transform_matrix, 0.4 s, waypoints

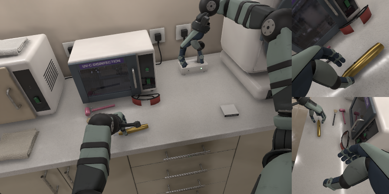R 452 -393 237, -42 28 -86, 90 23 -37, 58, tips 13 4 105, 18 74 105, 3 75 105, -10 75 102. L 605 -125 35, -2 -21 -98, -76 64 -12, 36, tips 13 -15 105, 20 -64 105, 6 -64 106, -9 -33 55. Camera 150 226 642, 52 -57 -63, -79 -60 -10
right matrix: -0.091 0.902 -0.422 0.452 0.931 0.227 0.285 -0.393 0.353 -0.368 -0.861 0.237; gripper: 0.058; thumb: 0.013 0.004 0.105; index: 0.018 0.074 0.105; middle: 0.003 0.075 0.105; ring: -0.010 0.075 0.102
left matrix: -0.649 -0.761 -0.018 0.605 -0.741 0.637 -0.211 -0.125 0.173 -0.123 -0.977 0.035; gripper: 0.036; thumb: 0.013 -0.015 0.105; index: 0.020 -0.064 0.105; middle: 0.006 -0.064 0.106; ring: -0.009 -0.033 0.055

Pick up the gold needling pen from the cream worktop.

right matrix: -0.090 0.902 -0.422 0.452 0.931 0.227 0.285 -0.393 0.353 -0.367 -0.861 0.237; gripper: 0.057; thumb: 0.013 0.004 0.104; index: 0.018 0.075 0.105; middle: 0.003 0.074 0.105; ring: -0.010 0.076 0.102
left matrix: -0.581 -0.768 0.269 0.582 -0.760 0.630 0.157 -0.152 -0.290 -0.113 -0.950 0.024; gripper: 0.037; middle: 0.006 -0.063 0.106; ring: -0.009 -0.034 0.055
